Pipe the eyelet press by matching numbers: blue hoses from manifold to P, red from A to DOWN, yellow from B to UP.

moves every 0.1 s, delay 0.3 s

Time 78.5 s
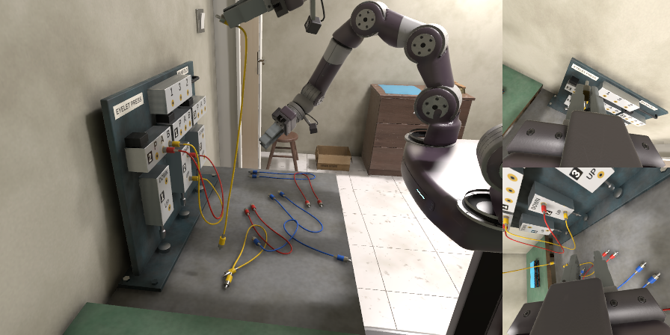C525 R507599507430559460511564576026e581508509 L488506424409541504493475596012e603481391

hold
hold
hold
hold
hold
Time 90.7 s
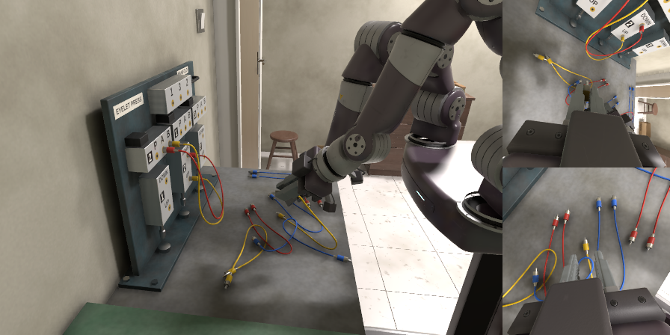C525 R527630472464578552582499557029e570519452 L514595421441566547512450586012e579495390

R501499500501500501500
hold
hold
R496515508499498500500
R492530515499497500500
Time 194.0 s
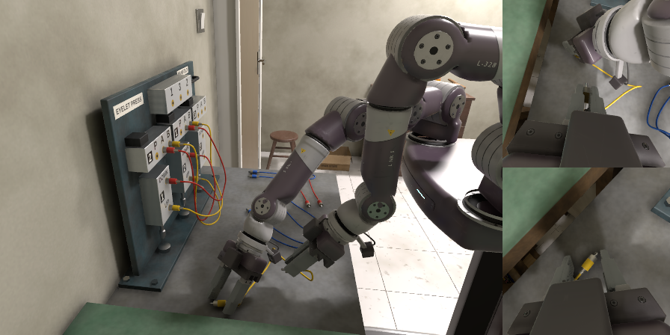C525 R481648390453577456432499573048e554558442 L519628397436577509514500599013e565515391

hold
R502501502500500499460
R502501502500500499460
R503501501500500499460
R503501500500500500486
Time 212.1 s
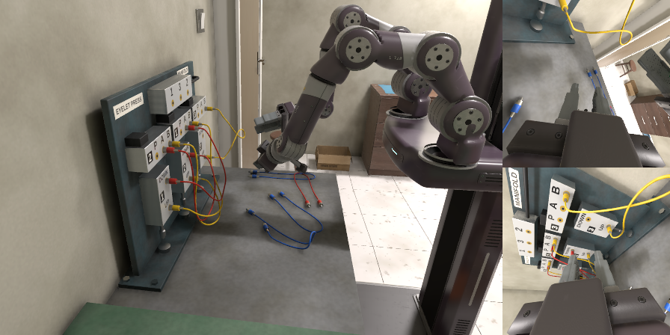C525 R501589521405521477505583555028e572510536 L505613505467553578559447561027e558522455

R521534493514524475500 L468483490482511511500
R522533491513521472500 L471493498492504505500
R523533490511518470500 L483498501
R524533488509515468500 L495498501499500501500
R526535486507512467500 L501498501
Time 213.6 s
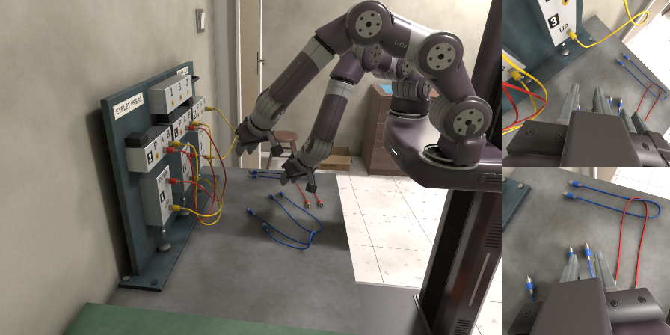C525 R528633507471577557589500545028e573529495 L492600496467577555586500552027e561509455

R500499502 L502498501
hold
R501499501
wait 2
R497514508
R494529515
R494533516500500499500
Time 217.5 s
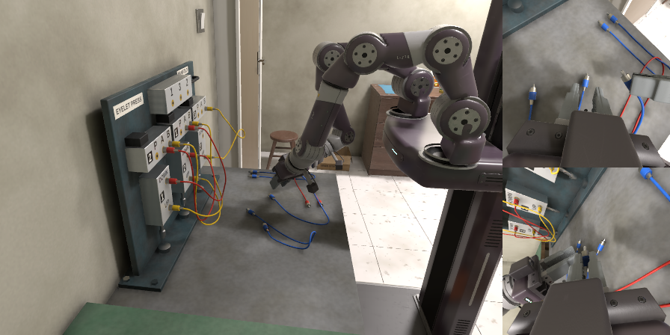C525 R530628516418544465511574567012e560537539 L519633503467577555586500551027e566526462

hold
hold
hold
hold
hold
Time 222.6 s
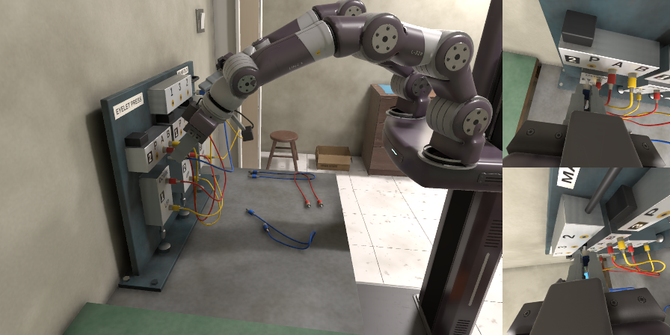C525 R464553490427539443507586550012e571506532 L457576429437577508513500599013e561515436

R501500501
hold
hold
hold
hold
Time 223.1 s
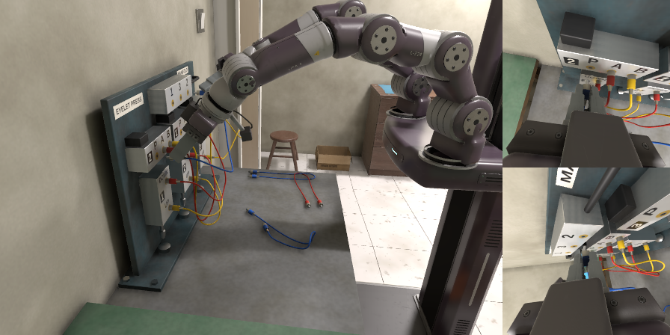C525 R465554490427539443507586550012e571507532 L456576429436577508513500599013e560515436

L500498501
R498500502 L495498502
R494500503 L489498504
R492499503 L488499504
R492499503 L491499503
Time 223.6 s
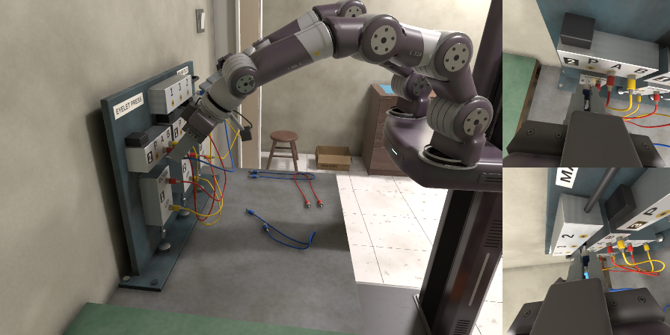C525 R464554490427539443507586550012e571507532 L456576429436577508513500599013e560515436

R493498502 L493498502
R494498502 L494498501
R494498502 L494498501
R492499503 L492498502
R491499503 L490498502
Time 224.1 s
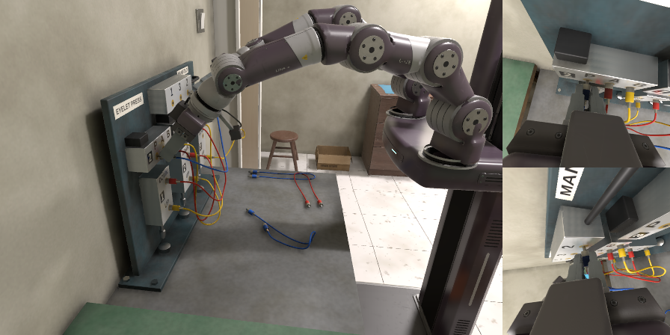C525 R460554491428539443507586550012e568510532 L450576431437577508513500599013e555520436

R489499503 L488498502
L488498502
R490500503
hold
hold
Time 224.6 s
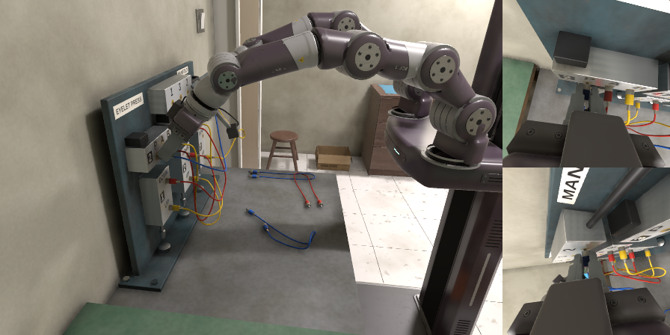C525 R459554491429540442507586550012e565514533 L449576431438578508513500599013e552523436

hold
hold
R496499502 L496500501
R501499502 L501500501
R502499502
R502499502500501501510 L501500501500500501510
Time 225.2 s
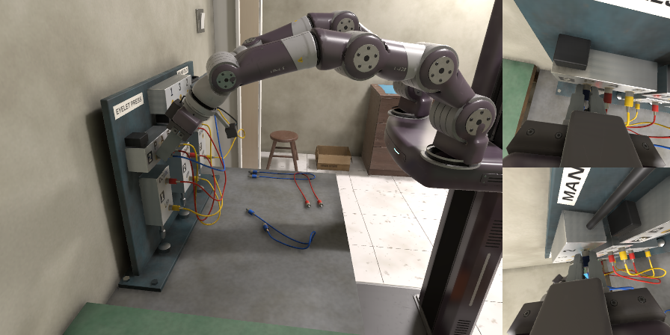C525 R458554491429540442507586550012e565515533 L449576431438578508513500599013e551524436

R501499502500501500506 L501500501500500500506
hold
hold
R505499499 L505498500
R514502493 L515504499
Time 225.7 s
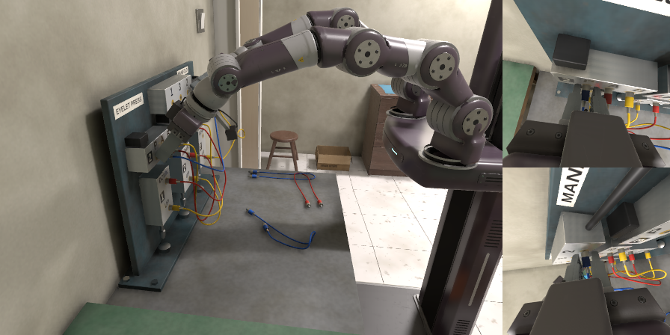C525 R458554491428539443507586550018e566512533 L448576431437577508513500599019e553522436

R521504488 L524509498
R518502491 L520507498
R508501497 L509501499
hold
R500501501
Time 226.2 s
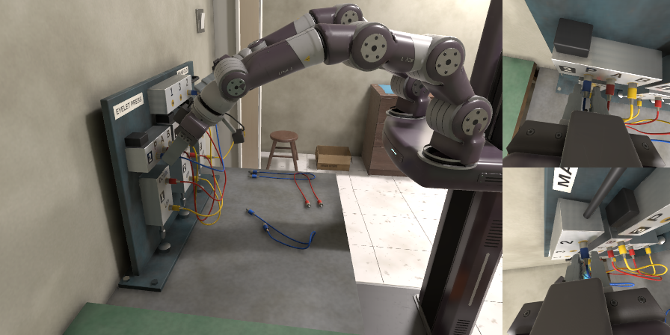C525 R463555488427539443507586550018e570509531 L454578430436577508513500599019e557518436

L501499501
R503498501500500501482
R502498501
hold
hold
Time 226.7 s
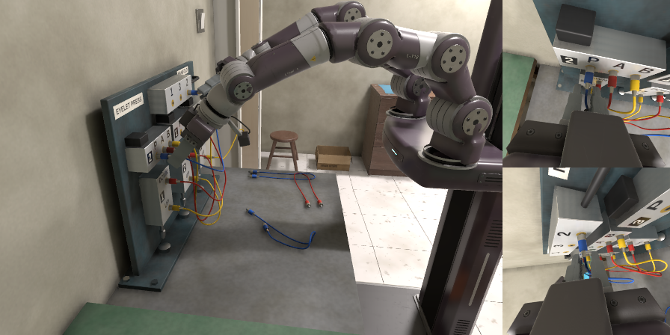C525 R464556487427539443508586550018e570508531 L455579430437577508513500599019e559517436

hold
R496499501
R491500502
R487499504
R484499504
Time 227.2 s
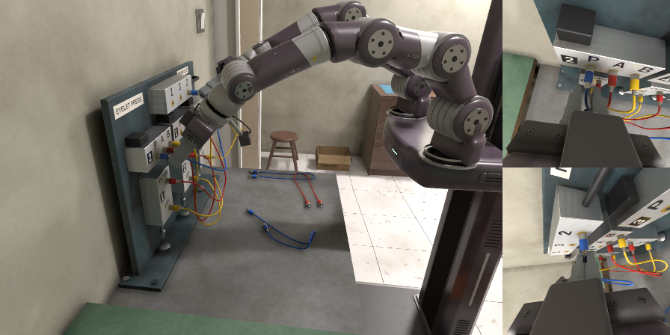C525 R464555487427539443507586550005e570508531 L456579430437577508513500599019e559517436

R485501503
R485503502
hold
R489501503
R496500503
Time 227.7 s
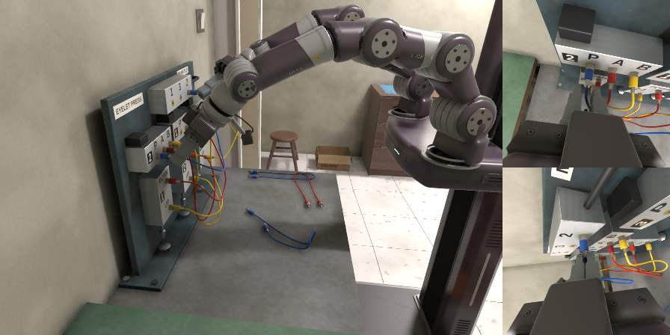C525 R463555487429539442507586550005e568511531 L457578430436577508513500599019e558517436

R502499502
R503499502
R503499502
R503499502
hold
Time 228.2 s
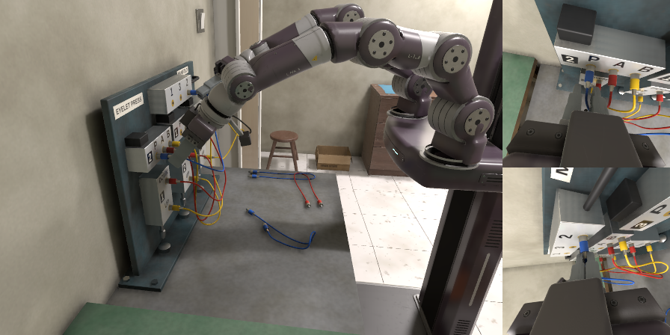C525 R463555487427538443507586550005e569509531 L455579430437577508513500599019e558517436

hold
hold
L503497501
hold
L503498501
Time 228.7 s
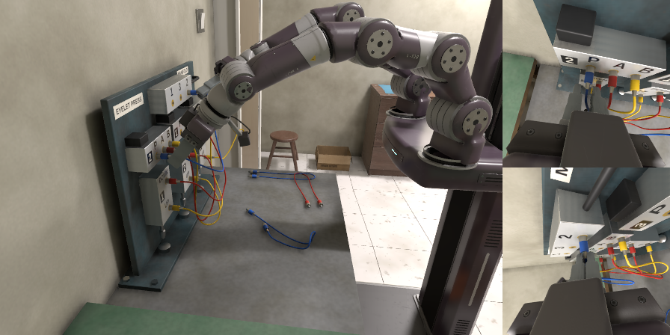C525 R463555487427538443507586550005e569509531 L455579430437577508513500599019e559517436

hold
hold
hold
R504499501500500500521 L502498501500500500481
hold
hold
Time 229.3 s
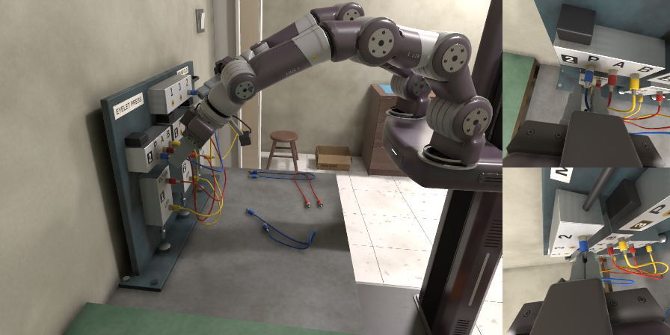C525 R463555487427538443507586550005e570509531 L456579430437577508513500599019e559516436

R501499501
L499498501
L494499502
L490498503500500501500
L487498503
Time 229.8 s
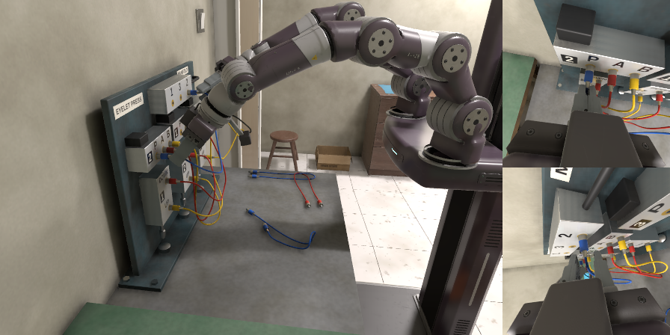C525 R463555487427539443507586550026e570508531 L456579430437577508513500599005e559517436

L486499503
L486500503
L486500503
hold
L491498502
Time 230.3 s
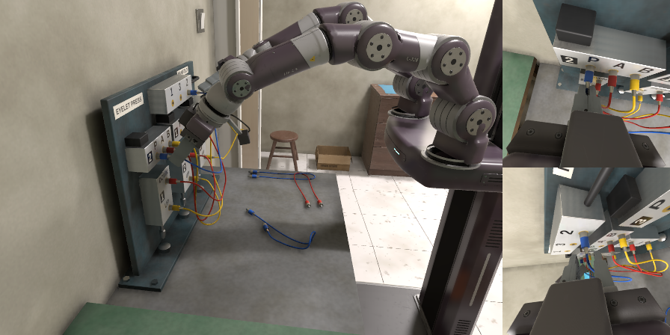C525 R465555487427538443506586550026e569509531 L455579430438578509513500599005e557519436

L499498501
L502498501
L503497501
hold
L502497502
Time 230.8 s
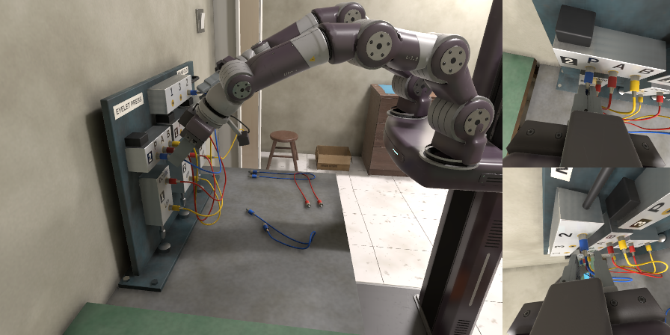C525 R463556487427539443507586550026e569509531 L455579430437577508513500599005e557518436

hold
hold
hold
R503497501
hold
R503498501
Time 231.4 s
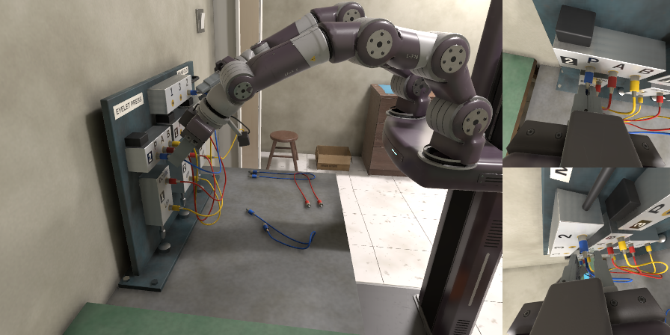C525 R463556487427539443507586550026e570508531 L455579430436577508513500599005e558517436

hold
hold
L499497502
L495498502
L492499502
L490501502
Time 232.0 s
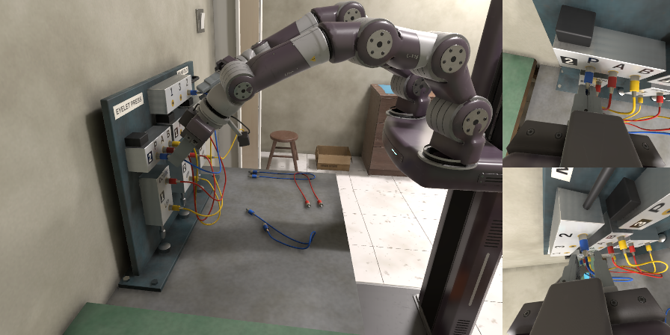C525 R463555487427539443507586550026e570508531 L455579430436577508513500599005e559517436

L489499501
L489497499
L489496500
L489494502
L489495505
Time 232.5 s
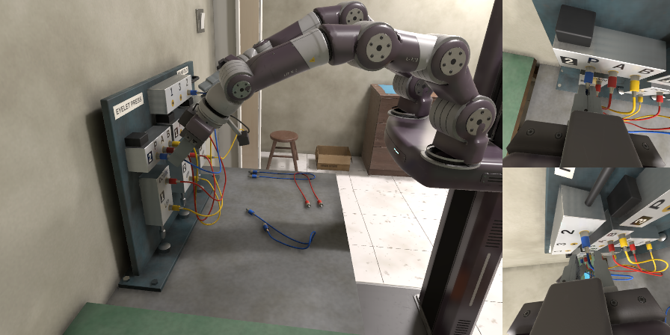C525 R465554487427538443506586550026e570508531 L455579430438578509514500599005e556519436

L489497506
L489499504
L489500503
L489499502
L490498502
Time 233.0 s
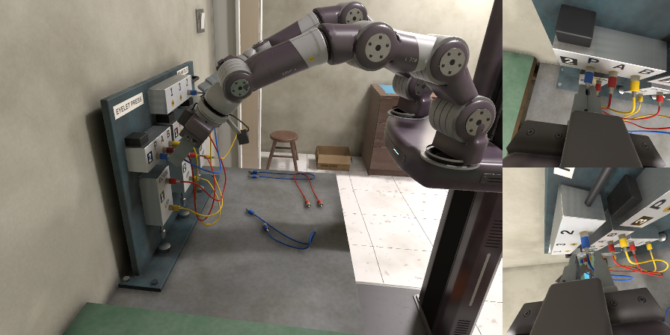C525 R465555487427538443507586550026e570508531 L455579430438578508513500599005e556519436

L497498502
L504497501
L505497501
hold
hold
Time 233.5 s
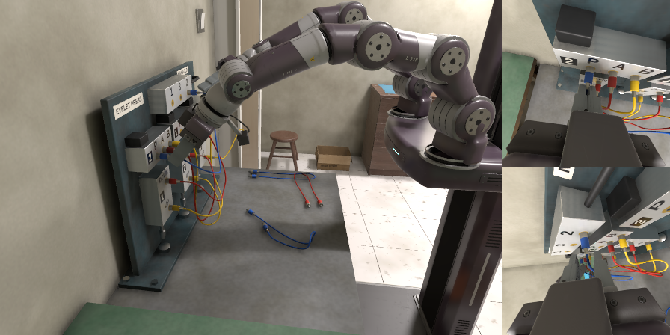C525 R464555487427539443507586550026e570508531 L455579430437577508513500599005e557518436

hold
L505497501500501500521
hold
L504497501500500500500
hold
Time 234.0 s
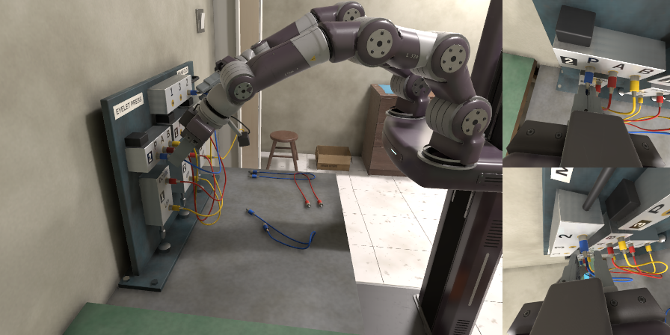C525 R463555488427539443507586550026e570508531 L455579430436577508513500599005e559517436

R502499502 L501499501
R514495506 L508494500
R529491510 L517487498
R547489510505496501500 L529482497
R559493508511492503500 L538482496
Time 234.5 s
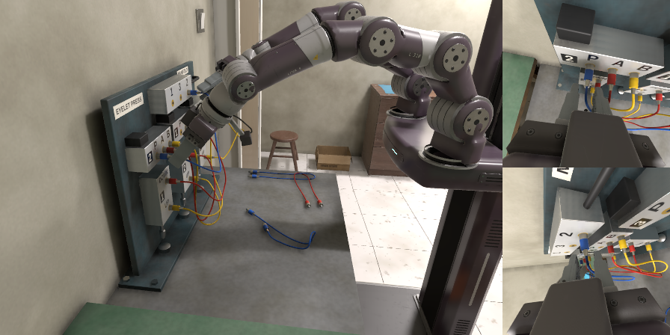C525 R464555487427539443507586550026e570508531 L456579430436577509514500599026e559516436

R560510506518486505500 L543486495
R554531506524481507500 L542493494
R547545507527476508500 L531510492
R542552508528472508500 L518526489
R539554508527468508500 L507529489
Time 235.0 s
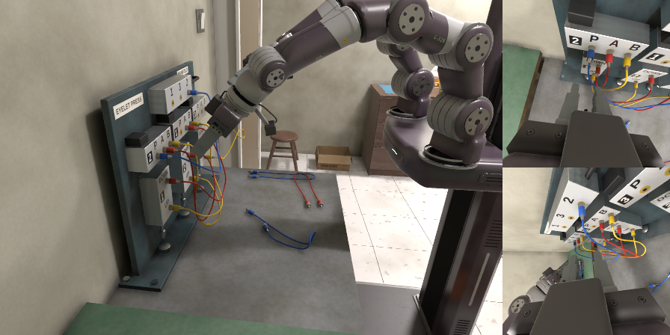C525 R487553492431544442497578563026e586493534 L472572428436576508514500599026e573505436

R539553509526465509500 L502522492
R539552509523464510500 L501511496
R540552509520462509500 L501502500
R540553510516461508500
R540554511512461508500
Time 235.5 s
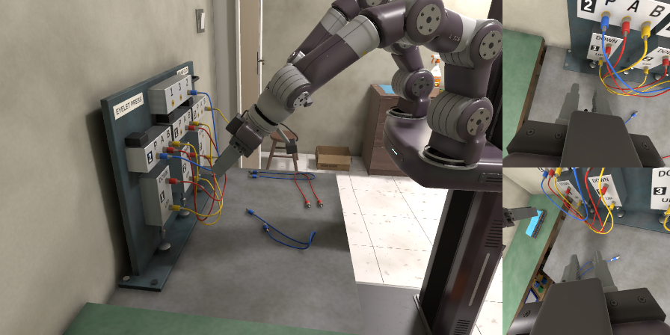C525 R509580496453563438448537577026e585494536 L480582423436577509514500599026e577507434

R539553510508463508500
R538552510506466507500
R538552510503470506500
R536549510501476505500
R528539508500485503500
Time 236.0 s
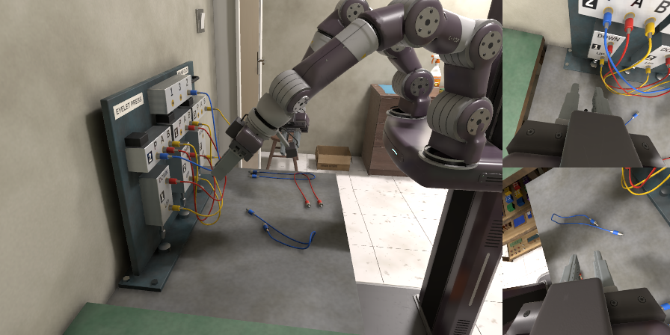C525 R527605501483575436407509536026e574506539 L480583422436577509514500599026e577508434

R520527506500493502500
R510514503
R504504501
hold
R501499500
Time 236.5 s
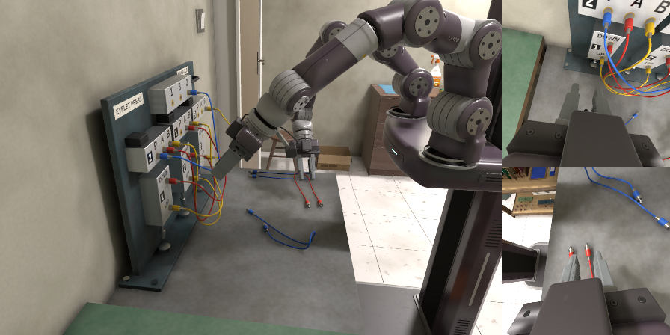C525 R544630505504577436400500493026e565522543 L480583422436577509514500599026e577508434

hold
hold
R500499500 L501499500
R499500500 L500499500
hold
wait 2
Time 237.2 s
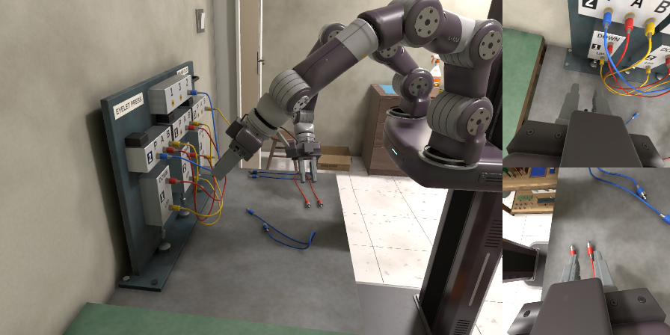C525 R545633505504577436400499493026e564523543 L480583422436577509514500599026e577508434

R499514489500499500500
R498529478500498500500
R499533479 L500500500
R501528487
R502520495
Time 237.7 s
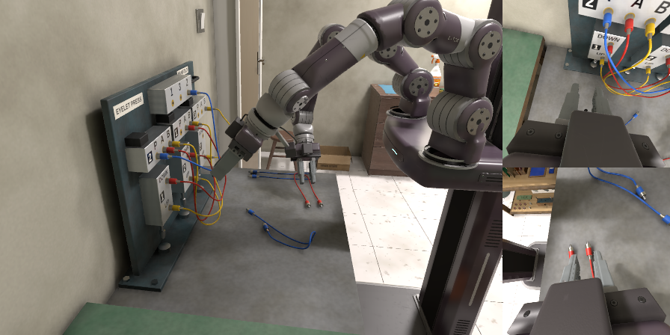C525 R545633505504577436400499493026e563525541 L480583422436577509514500599026e576508434

R502512499
R501505501
R501502501500500500503
hold
hold
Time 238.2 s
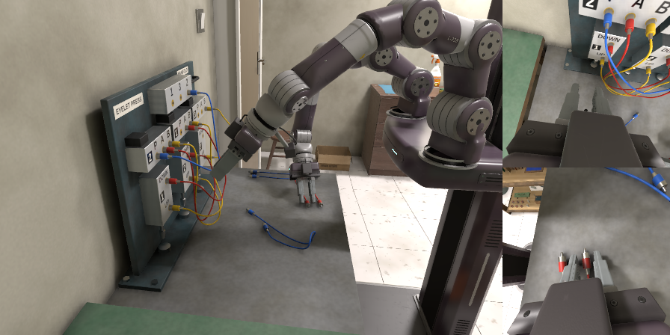C525 R544648497506577436400500491026e559537536 L479583422436577509514500599026e576508434

hold
hold
R500502501501500500471
hold
R502502500
hold
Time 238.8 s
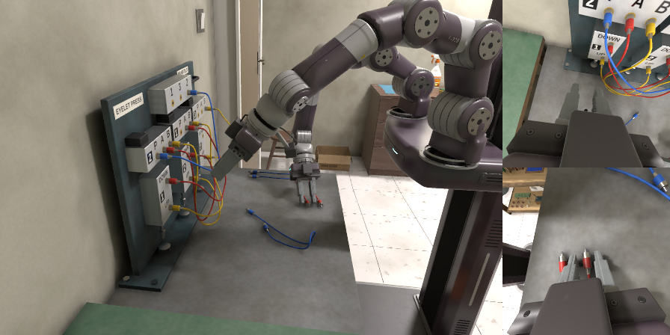C525 R545648497506576436400500491028e559538536 L480583422436577509514500599026e576508434

R503494500
R502481500500501499500
R498463501499503500500
R495449503499506501500
R491442506498509500500
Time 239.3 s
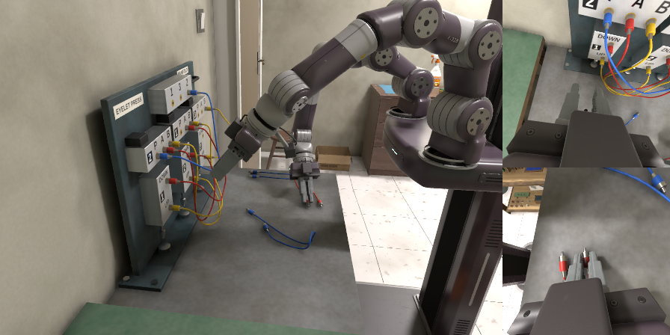C525 R544648497505577436400499491012e559537536 L479583422436577509514500599026e576508434

R487440508497512500500
R484440508496514500500
R484440508494515500500
R485440507493516500500
R486439507493516500500
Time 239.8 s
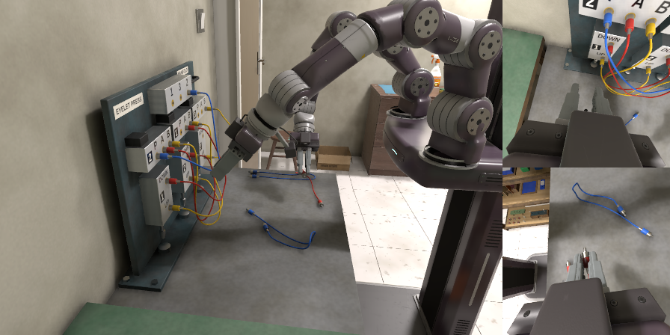C525 R539619500494575434400498508012e569515539 L479583422436577509514500599026e576508434

R487438506492516500500
R488438505491516500500
R490438505491516500500
R491438505491515499500
R492438504490514499500
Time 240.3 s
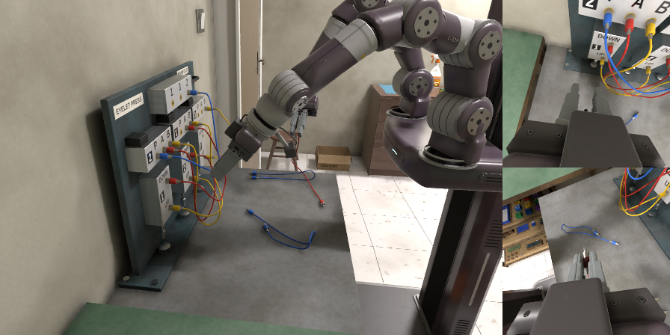C525 R532590503475567430406500534012e586495542 L479583422436577509514500599026e576508434

R492437503489513499500
R492438504489512499500
R493438504490511499500
R494438504491510500500
R495438503492508500500
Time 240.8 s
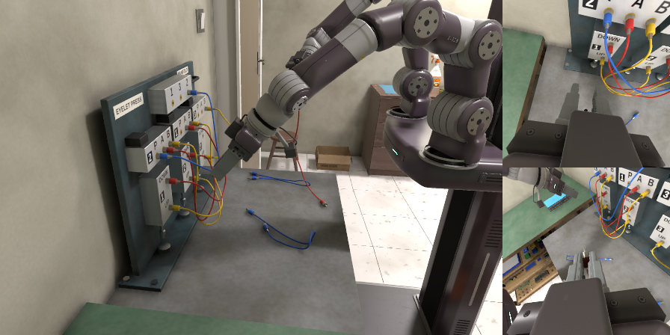C525 R527554505455554429420512559012e607483542 L479583422436577509514500599026e576508434

R496439502492507499500
R497439502493507499500
R499446501494505500500
R500459501
R500475501
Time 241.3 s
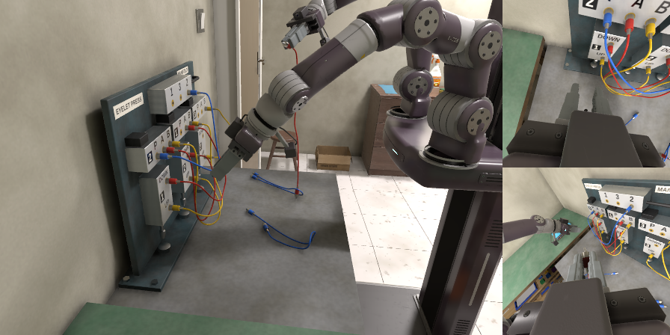C525 R524524507445545429430522568012e621479541 L479583422436577509514500599026e576508434

R500489500
hold
hold
hold
R502500501
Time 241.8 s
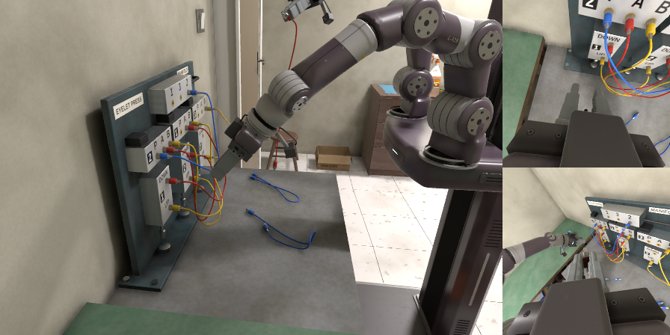C525 R523506507442541429433525570012e624478541 L479583422436577509514500599026e576508434

hold
hold
hold
hold
hold
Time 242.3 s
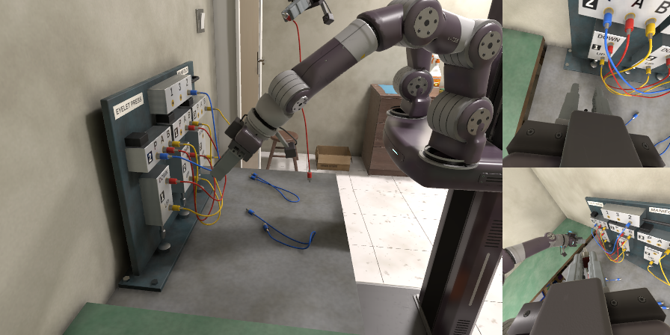C525 R523506507442541429433525570012e625478541 L479583422436577509514500599026e576508434

hold
hold
hold
hold
hold
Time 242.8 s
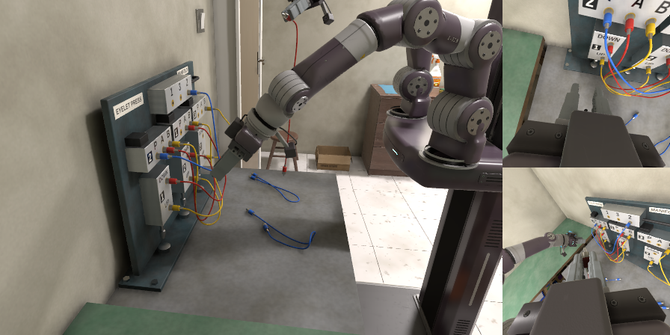C525 R523506507442541429433525570012e625478541 L479583422436577509514500599026e576508434

hold
hold
hold
hold
hold
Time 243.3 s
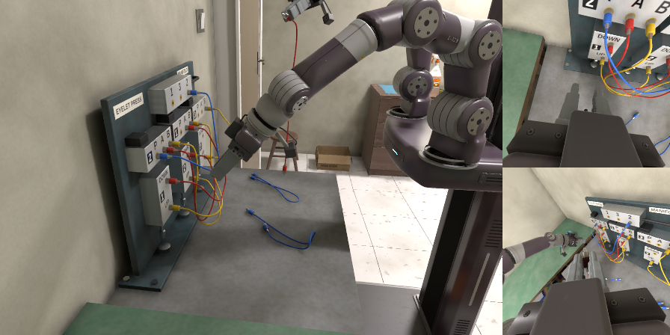C525 R523506507442541429433525570012e625478541 L479583422436577509514500599026e576508434

hold
hold
hold
hold
hold
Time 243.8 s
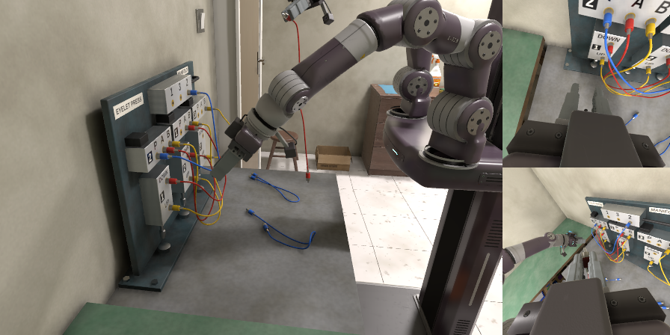C525 R523506507442541429433525570012e625478541 L479583422436577509514500599026e576508434

hold
hold
hold
hold
hold
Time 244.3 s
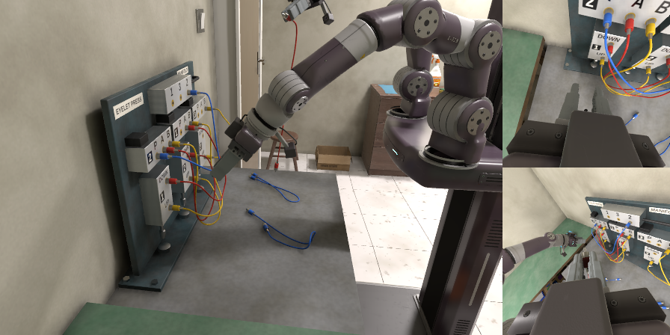C525 R523506507442541429433525570012e625478541 L479583422436577509514500599026e576508434

R502498493497498502500
R503498484494496505500
R503498475490493509500
R504496469486492512500
R504495468483494514500
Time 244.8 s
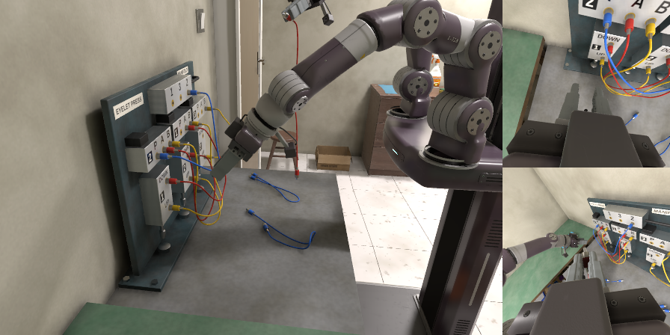C525 R523506505443538427431526568012e624478541 L479583422436577509514500599026e576508434

R504496469481496514500
R503497470482500513500
R502498471483505512500
R502501472486509509500
R501505474489513505500
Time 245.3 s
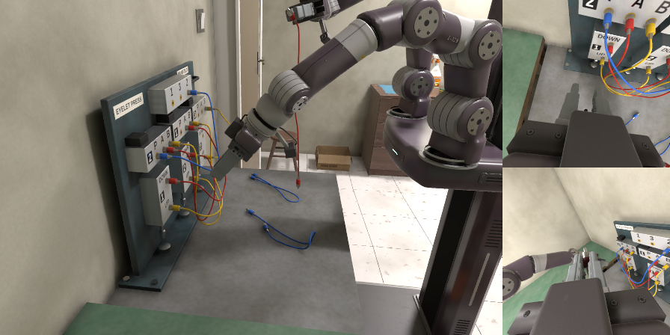C525 R524505488446504416419526553012e621479540 L479583422436577508514500599026e576508434

R500511475493516501500
R500517476498518497500
R500526478504519493500
R500533479509519490500
R501537480512516488500
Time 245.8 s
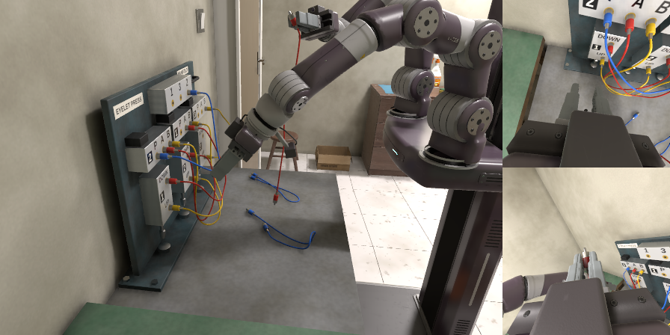C525 R524508474430483431429530564012e618480535 L479583422436577509514500599026e576508434

R502538481513512489500
R503531484508506493500
R504522490503502497500
R506514502500501498500
R510511514499501497500
